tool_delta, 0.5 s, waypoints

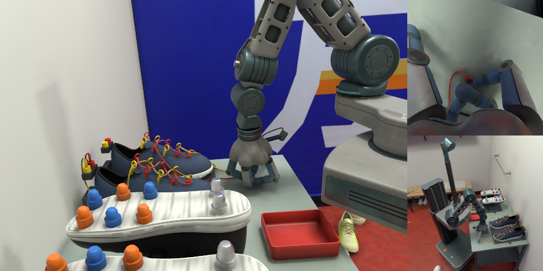R 107 439 759, 6 99 11, -44 12 -89, 83, tips 0 -126 136, 7 0 130, 0 -24 98, -8 0 130. Base. Camera 433, -2 34 94, 100 7 0

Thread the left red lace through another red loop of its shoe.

R500500500t500500500i516500510m500500500r499500500 B500500500
